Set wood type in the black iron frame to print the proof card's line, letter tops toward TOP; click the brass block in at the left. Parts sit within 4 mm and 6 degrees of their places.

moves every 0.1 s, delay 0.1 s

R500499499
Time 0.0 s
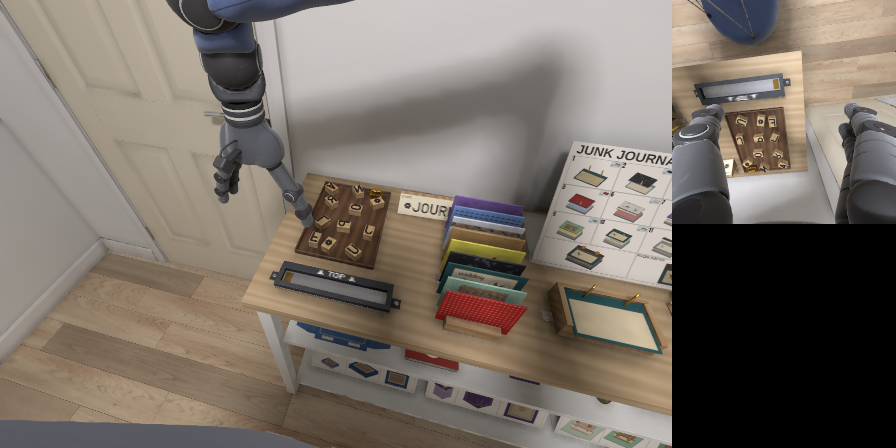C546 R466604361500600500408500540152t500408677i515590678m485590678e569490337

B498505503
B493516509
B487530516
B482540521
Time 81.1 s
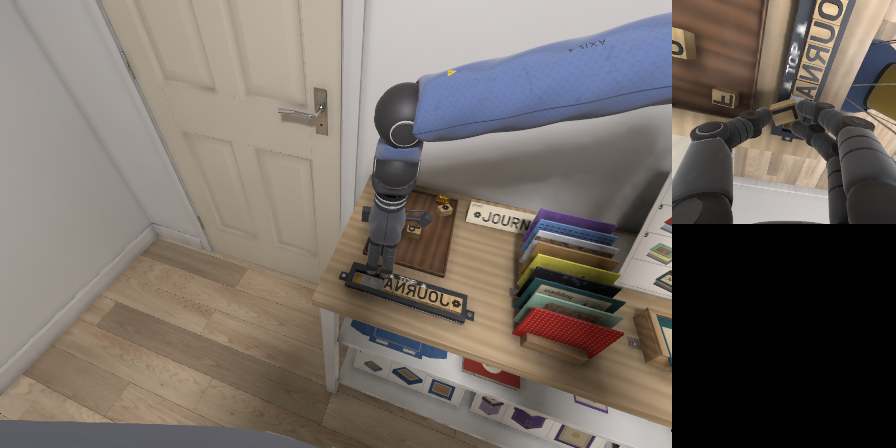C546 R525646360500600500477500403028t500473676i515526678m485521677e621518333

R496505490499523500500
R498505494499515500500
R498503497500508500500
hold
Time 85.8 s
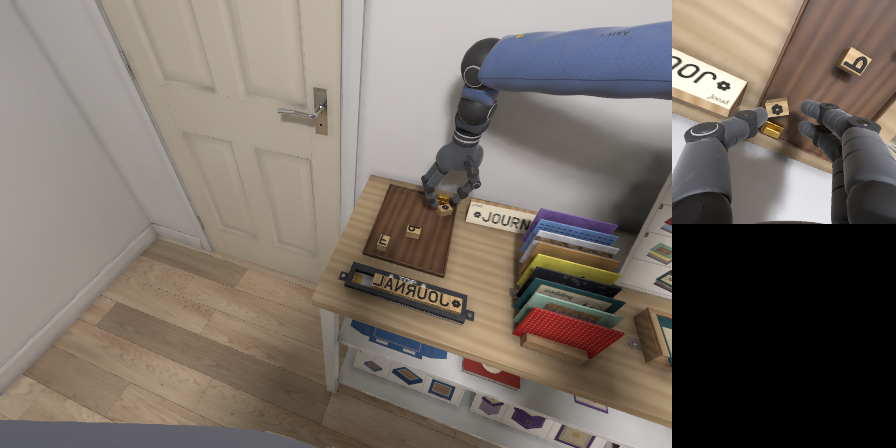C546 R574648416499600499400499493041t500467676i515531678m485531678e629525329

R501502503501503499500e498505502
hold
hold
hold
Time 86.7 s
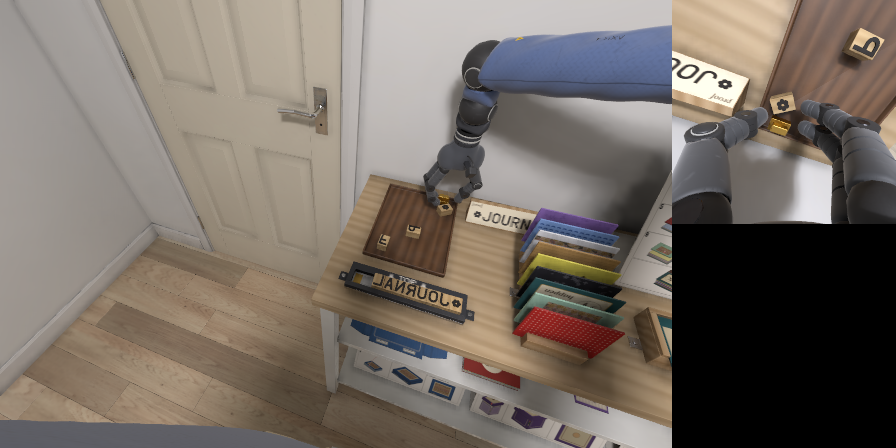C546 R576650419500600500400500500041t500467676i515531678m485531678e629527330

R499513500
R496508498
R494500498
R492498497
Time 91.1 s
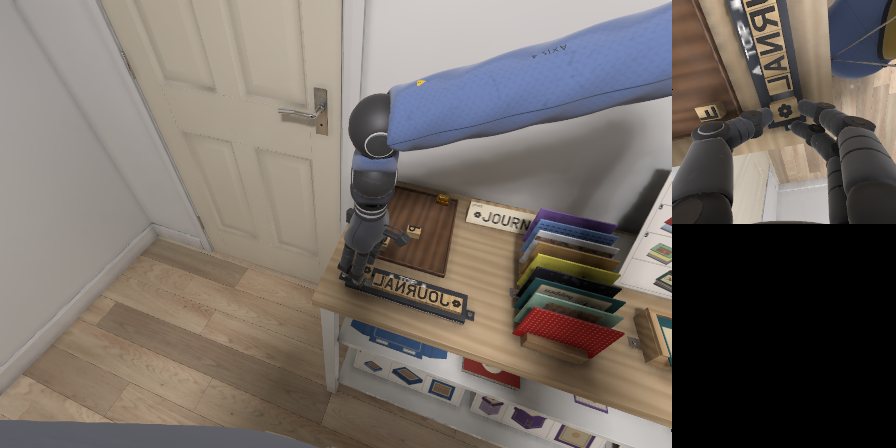C546 R516648357500600500442500418027t500475676i515527678m485521677e612517337

hold
hold
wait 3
R500502500500502500500
R500506501500504500500
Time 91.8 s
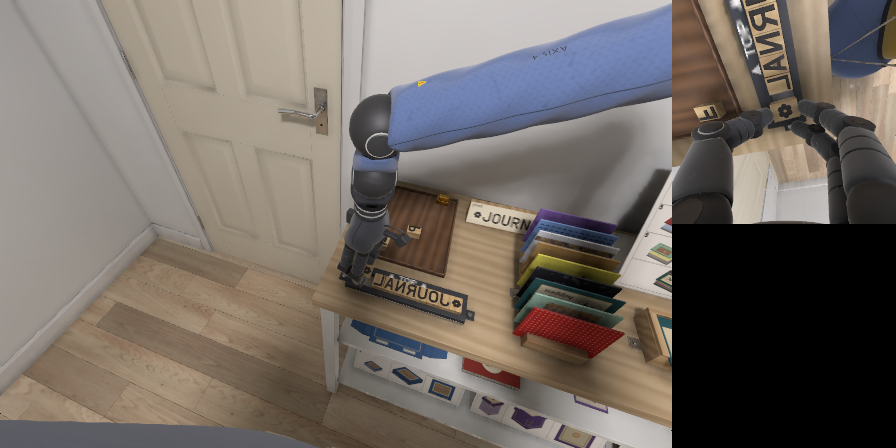C546 R516649357500600500442500418027t500475676i515527678m485521677e612518337

R500508501
R499508500
R499506499
R499504499
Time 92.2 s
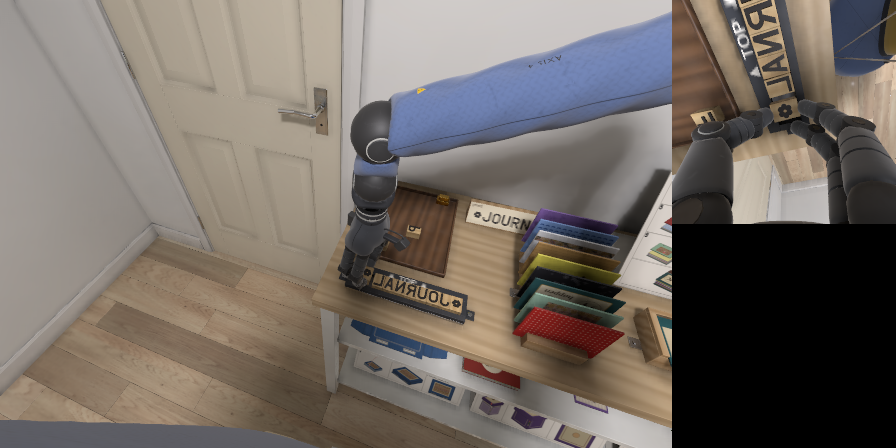C546 R516652358500600500440500420027t500475676i515527678m485521677e613520337

R501502499500501500500
R502501498
R502500499
R500499499
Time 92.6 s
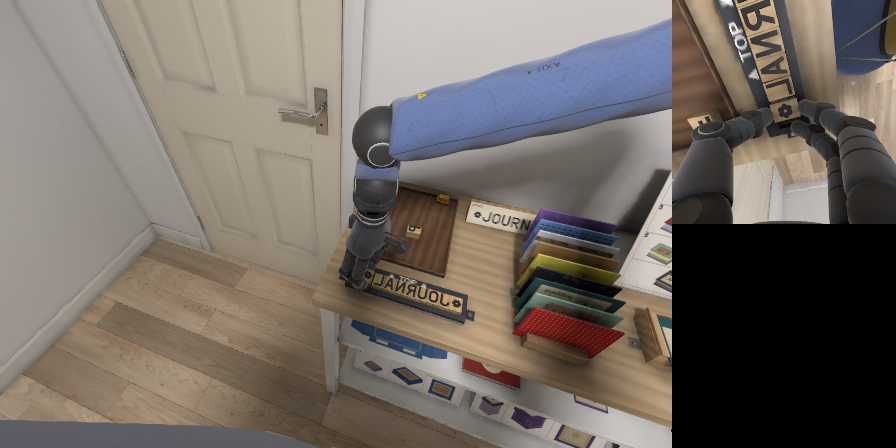C546 R517654357499600500439500421027t500475676i515527678m485521677e613522337

hold
hold
R499500500t500503500i500494499
Rt500501500i500498500
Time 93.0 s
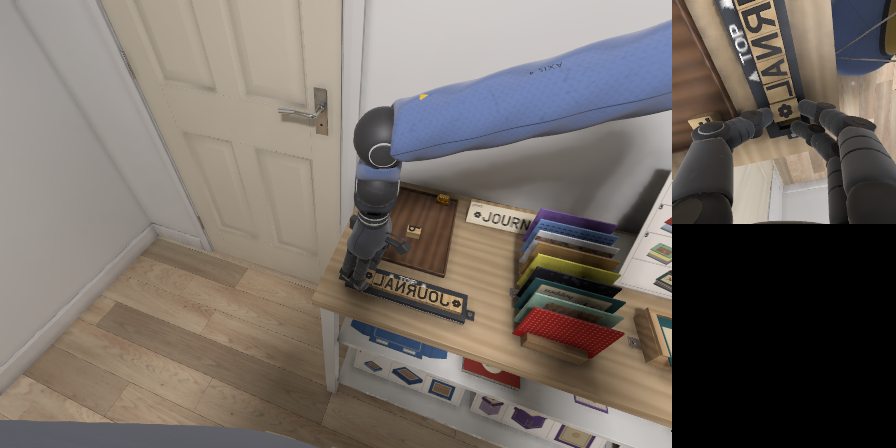C546 R518654357499600500439500421027t500475676i515527678m485521677e614522337

Rt500499500i500501500m500501500
R499498499t500498500i500502500m500503500
R499497499t500496499i500503499m500504500
R499496500t500495500i500504500m500505500
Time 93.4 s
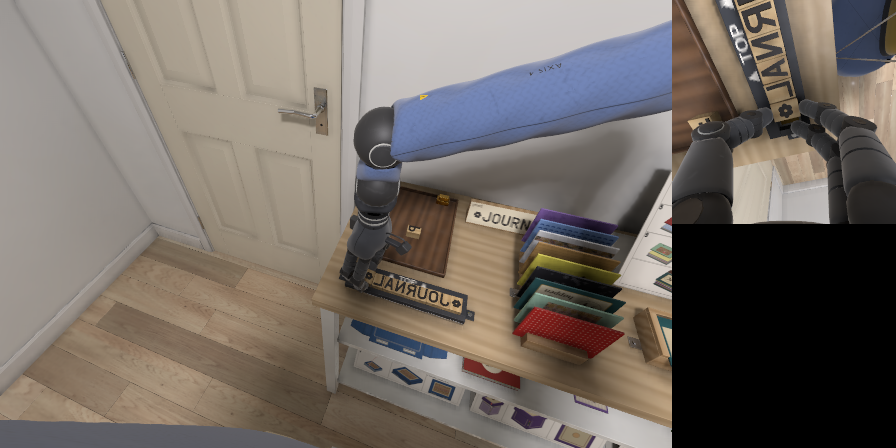C546 R518654357499600500439500421029t500473677i515529679m485521677e614522337

R499494500i500503500m500507501
R500491501i500501500
R505487507500504499500i500499500m500505501
R513485515500509499500t500499500
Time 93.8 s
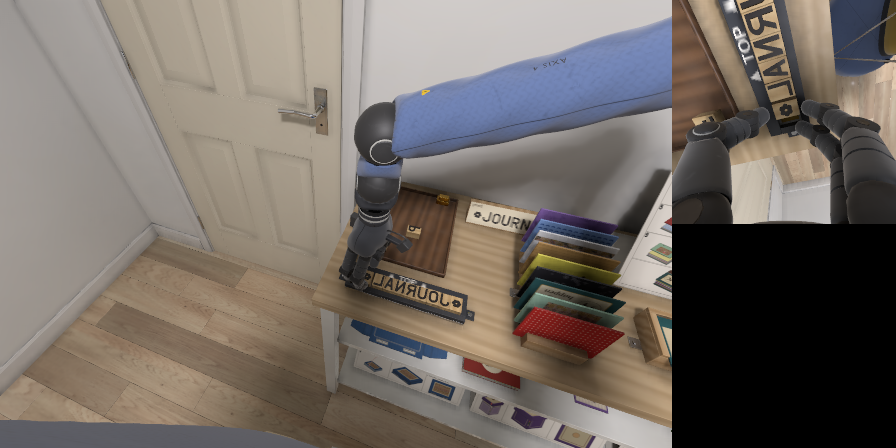C546 R518651357499600500439500421038t500469676i515532678m485528678e614520336

R523488526500515500500e517495490
R532493535500519500500e519501490
R538497543500523500500e519505491
R541499546500526500500e518508492
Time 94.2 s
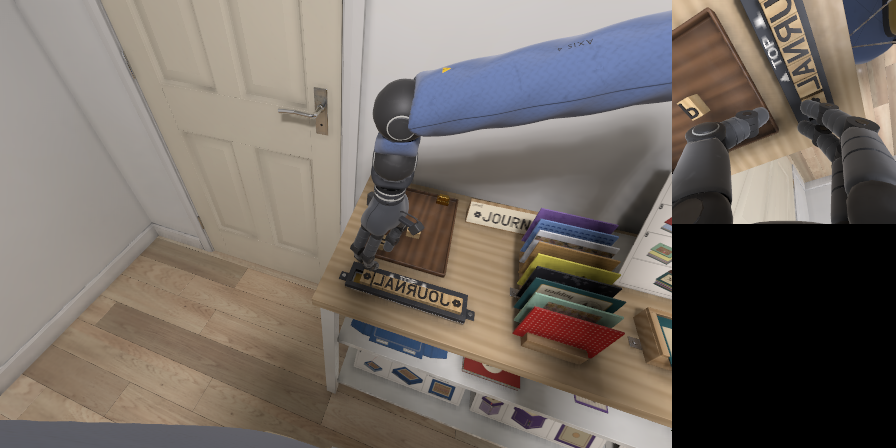C546 R527647369500600500424500435040t500468676i515531678m485530678e620518333

R542499547500527500500e514509494
R541499547500526499500
R541499547501526499500
R541499547501526499500
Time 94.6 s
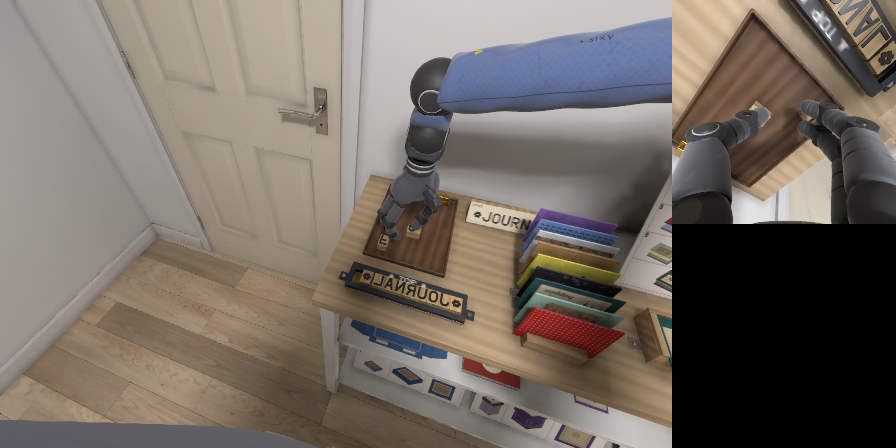C546 R545647390499600499405499469040t500468676i515531678m485530678e626521330

R542499547501527499500e501511502
R540499546501527499500e497511504
R537498542501526499500e494511506
R534499538501526499500e487500508
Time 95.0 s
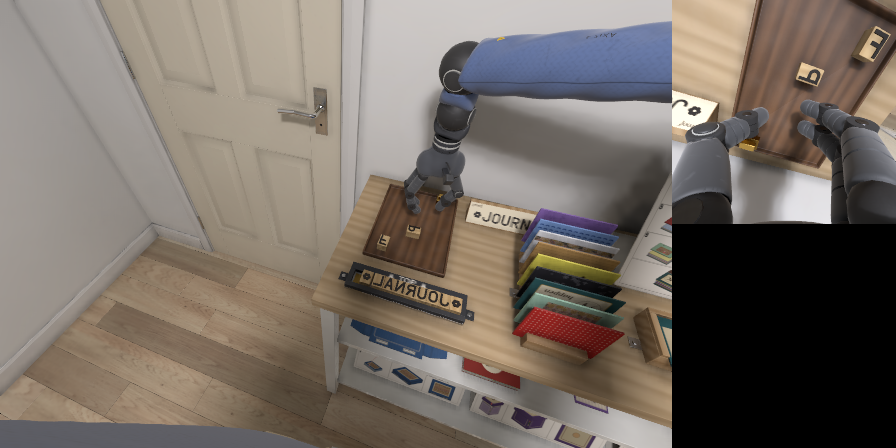C546 R563647411499600499400499509040t500468676i515531678m485530678e628526331

R528499532501526499500e486498508
R521499526501524499500
R515501519501521499500
R510503512501517499500
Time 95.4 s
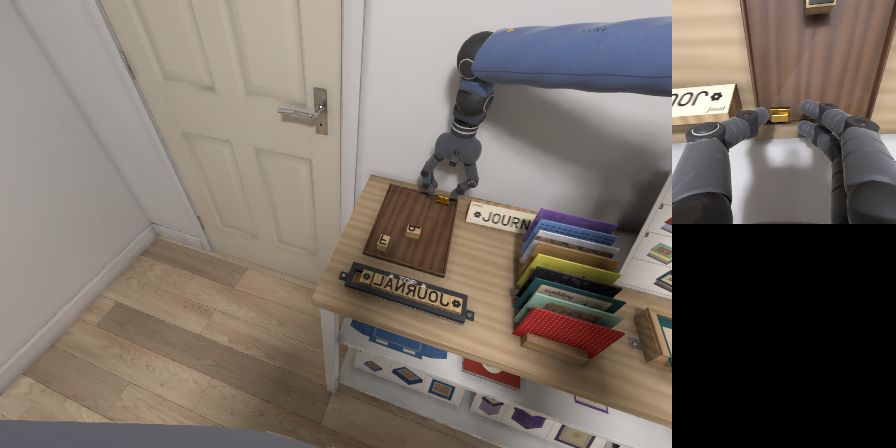C546 R576647426499600499411500546040t500468676i515531678m485530678e623527333

R504503506501511499500
R500501502501505499500
hold
hold
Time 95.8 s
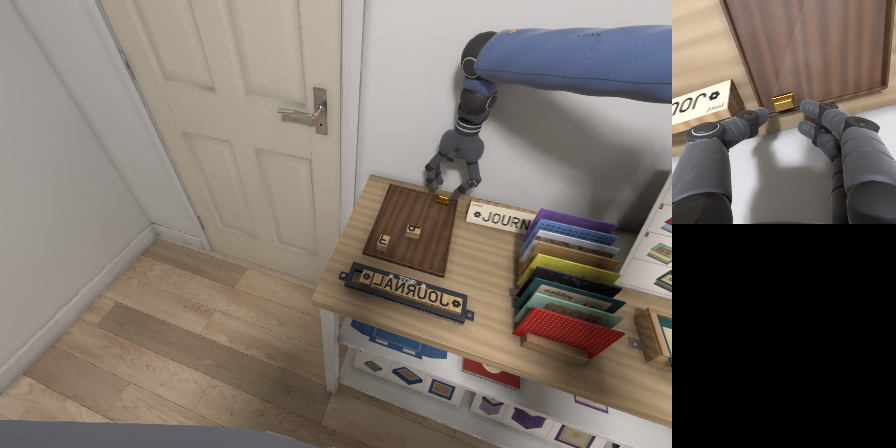C547 R579648429499600499421500561040t500468676i515531678m485530678e622530334

hold
hold
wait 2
R500505499t500501500i500498500m500499500
R500512499t500504499i500496499m500496499
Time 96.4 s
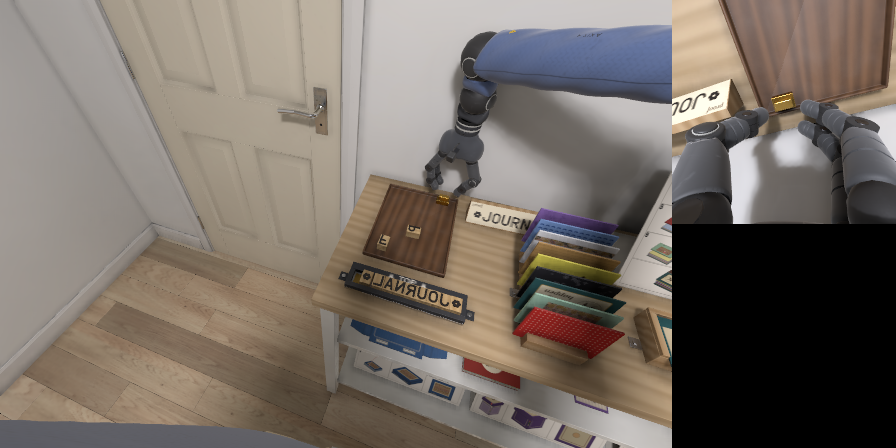C547 R579649429500600500421500561040t500468676i515531678m485530678e623530334

R500515500t500501500i500498500m500499500
R499513500t500504499i500497499m500497499
R498507499t500500501i500499500m500499500
Rt500503499i500497499m500497499
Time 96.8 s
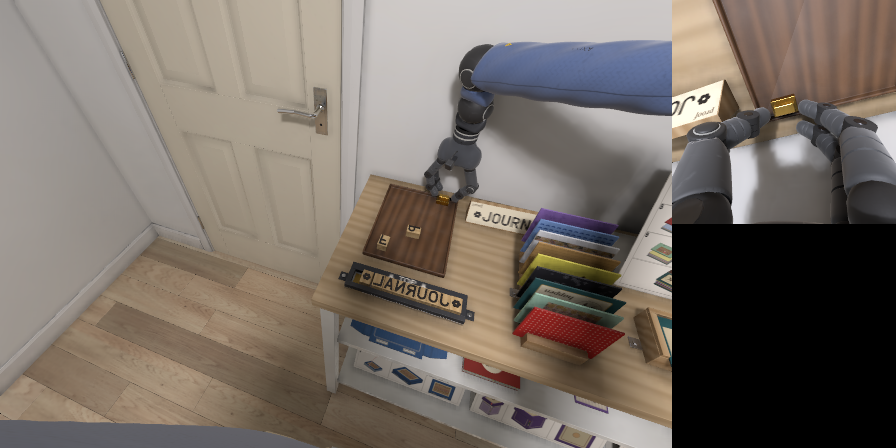C547 R579655429500600500421500561034t500471676i515528678m485528678e622534335

Rt500500501i500499500m500499500
Ri500501500m500500501
Rm500501501
hold
Rt500505500i500497501m500496500
R499500499t500506500i500490501m500490500
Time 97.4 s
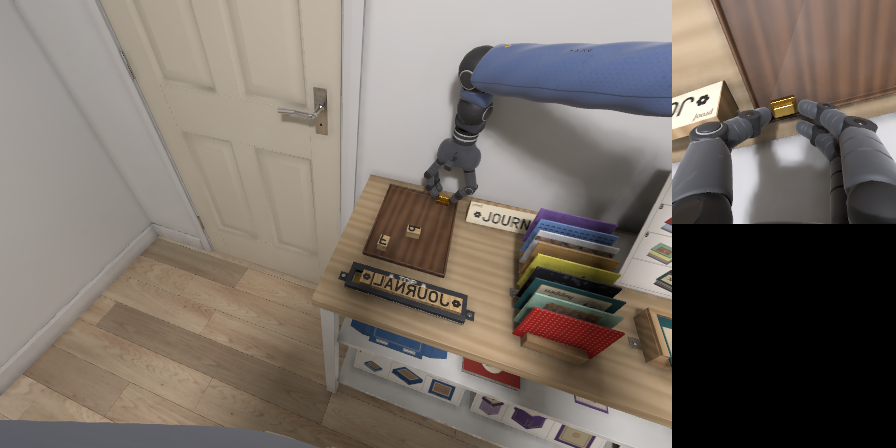C547 R579655429500600500421500561034t500471677i515528678m485527678e623535335

Rt500506500i500490500m500495500
Rt500506500i500494500m500495500
Rt500502499i500498499
Rt500506498i500495498m500496499
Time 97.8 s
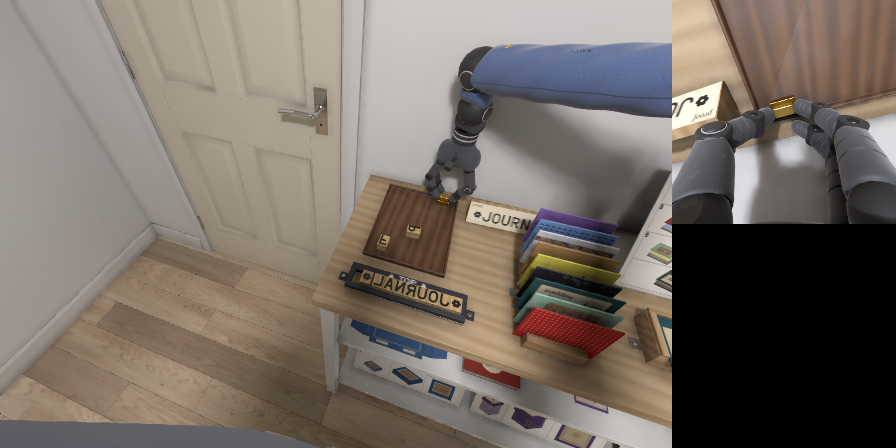C547 R579655429500600500421500561022t500477677i515522679m485521678e623535335

Rt500509497i500492497m500494498
Rt500510496i500491496m500494497
R498497500t500510496i500489497m500494498
R498494500
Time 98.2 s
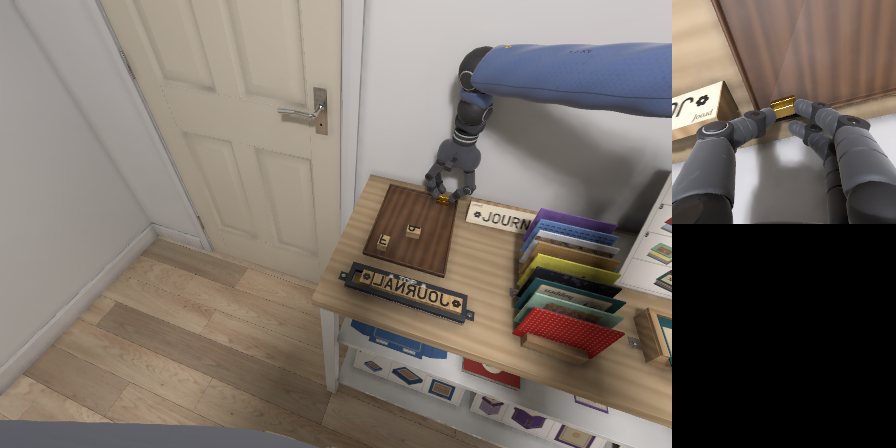C547 R579655429500600500421500561017t500479677i515522679m485515677e623535335

R499489499
R498482497500499500500t500508498i500487496
R495476495500497500500
R487478488500493500500e500483497
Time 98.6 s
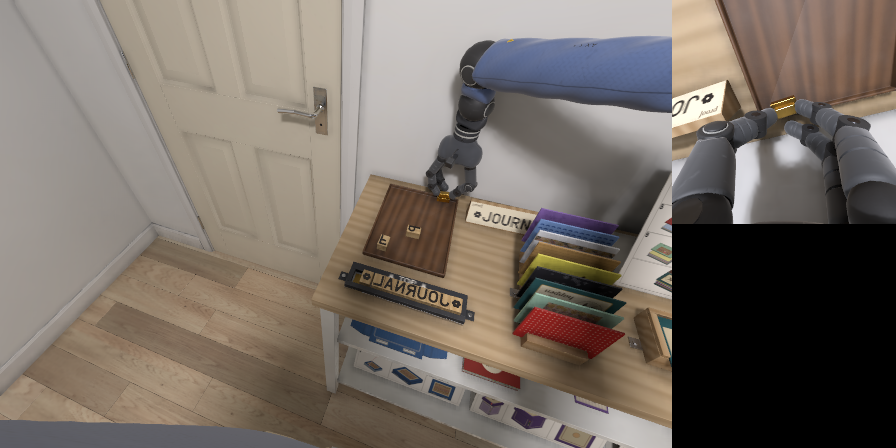C547 R579651429500600500420500560015t500480676i515523679m485512675e623532334

R477483479500489500500
R467489469500483500500
R460495461499478500500
R456498458499476500500e500491498
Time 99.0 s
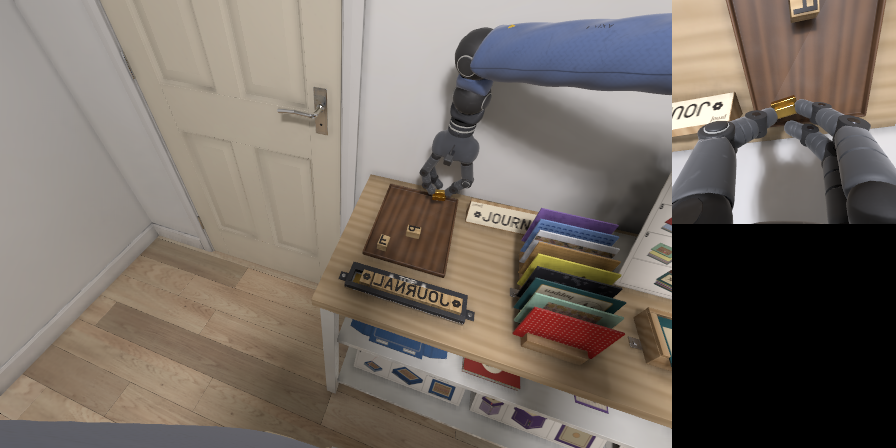C547 R570644420500600501411500546015t500480676i515523679m485512675e626525331

R453499456500475500500e498491499
R452499455499474500500e495492501
R452498454499474500500e492493503
R452498455499475500500e490492504
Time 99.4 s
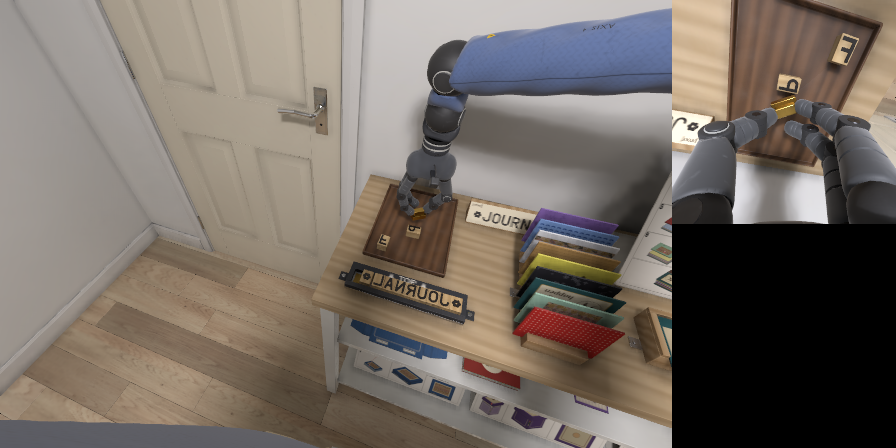C546 R552644401501600501401500511015t500480676i515523679m485512675e625520330

R453499455499475501500e486494506
R453499456499474501500e484494507
R455499457499475500500e482494508
R457498459499474500500e479494509
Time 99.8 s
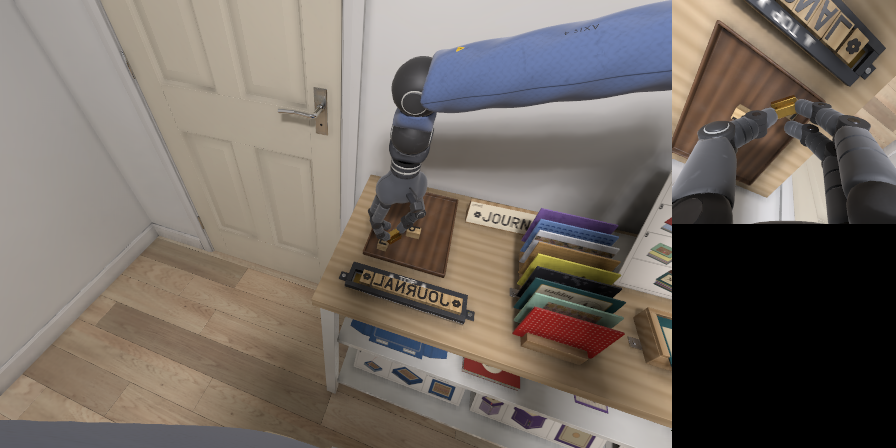C546 R533644381500600501404501473015t500480676i515523679m485512675e620516332

R462499464499475501500e480496508
R468500470499476501500
R473501475499476500500
R481502483499480500500
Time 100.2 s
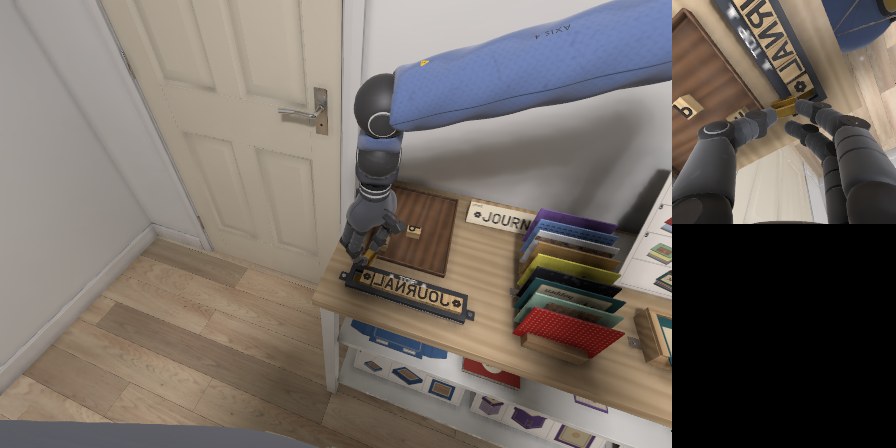C546 R517645365500600501421500439015t500480676i515523679m485512675e611513336

R487504488500484500500
R493504493500490500500
R496502497499495501500
hold
